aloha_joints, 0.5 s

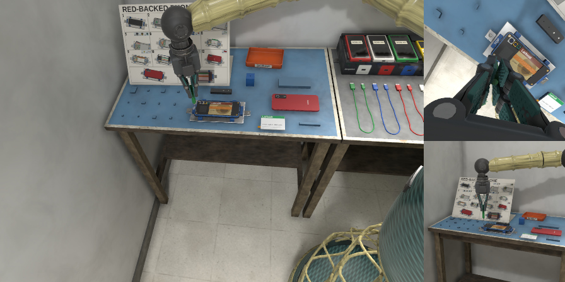R joints 96 21 82 83 97 85 93, 828 31 963, 0 0 -100, -53 -85 0, 6. Torso joints 639. Base. Camera 271 425 1585, 46 -37 -81, -72 -69 -9
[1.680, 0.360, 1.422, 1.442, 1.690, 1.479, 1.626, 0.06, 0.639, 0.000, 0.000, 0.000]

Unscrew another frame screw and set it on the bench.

[1.701, 0.357, 1.406, 1.441, 1.708, 1.475, 2.486, 0.00, 0.639, 0.000, 0.000, 0.000]
